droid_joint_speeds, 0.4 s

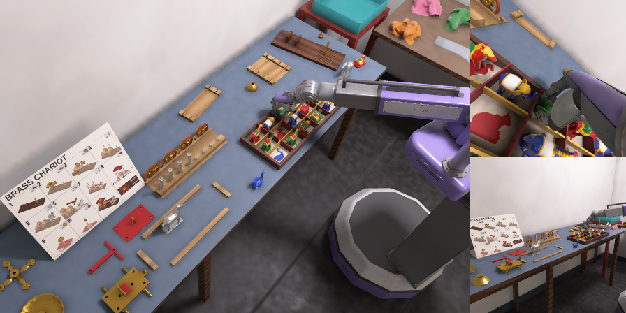R joints -40 78 131 -18 -46 33, 603 435 48, -3 1 -100, 96 28 -2, 28, tips 15 25 122, 24 66 123, 6 69 123, -8 29 72, -16 29 62. Torso joints 682. Base. Camera -262 1300 1405, 46 -34 -82, -53 -84 5

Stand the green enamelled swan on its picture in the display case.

[0.00, 0.00, -0.002, 0.00, 0.00, 0.00, 0.63, 0.000, -0.010, 0.001, 0.000, 0.010, 0.000, 0.000, 0.009, 0.000, 0.000, 0.000, 0.000, 0.000, 0.000, 0.000, 0.000, 0.000, 0.000, 0.000]
